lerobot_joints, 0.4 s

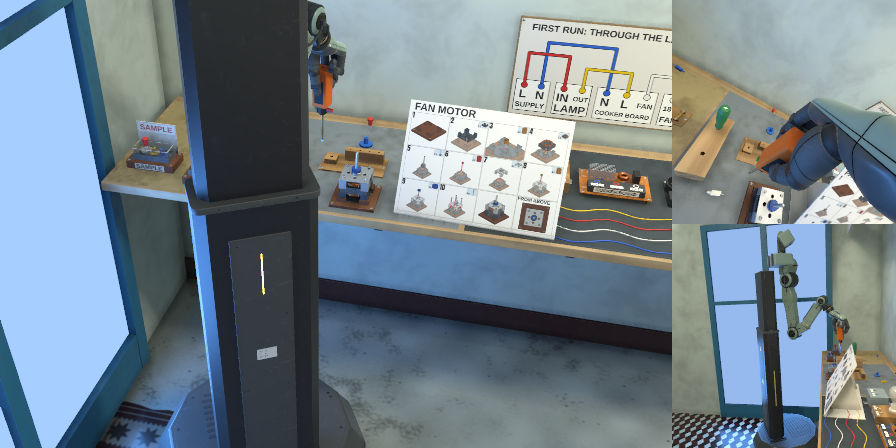R joints 52 -1 144 7 -106 -6, 351 -280 302, 1 1 -100, 74 -67 0, 36, tips 20 28 149, 30 83 150, 8 82 150, -13 51 68. Torso joints 777. Base. Camera -1432 219 1183, 78 -24 -58, -28 -96 1
{"j1.pos": 52.5, "j2.pos": -1.1, "j3.pos": 143.6, "j4.pos": 7.1, "j5.pos": -105.7, "j6.pos": -6.2, "grip.pos": 31, "thumb_x.pos": 19.5, "thumb_y.pos": 27.6, "thumb_z.pos": 148.8, "index_x.pos": 30.4, "index_y.pos": 82.6, "index_z.pos": 150.2, "middle_x.pos": 7.6, "middle_y.pos": 82.5, "middle_z.pos": 149.6, "ring_x.pos": -13.3, "ring_y.pos": 50.7, "ring_z.pos": 67.6, "t1.pos": 776.8, "forward.pos": 0.0, "left.pos": 0.0, "turn_left.pos": 0.0}

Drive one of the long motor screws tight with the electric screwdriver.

{"j1.pos": 63.8, "j2.pos": -2.8, "j3.pos": 139.4, "j4.pos": 9.1, "j5.pos": -100.4, "j6.pos": -10.3, "grip.pos": 18, "thumb_x.pos": 22.6, "thumb_y.pos": 58.0, "thumb_z.pos": 139.4, "index_x.pos": 28.6, "index_y.pos": 65.0, "index_z.pos": 145.2, "middle_x.pos": 7.1, "middle_y.pos": 67.0, "middle_z.pos": 143.8, "ring_x.pos": -13.3, "ring_y.pos": 50.7, "ring_z.pos": 67.6, "t1.pos": 776.9, "forward.pos": 0.0, "left.pos": 0.0, "turn_left.pos": 0.0}
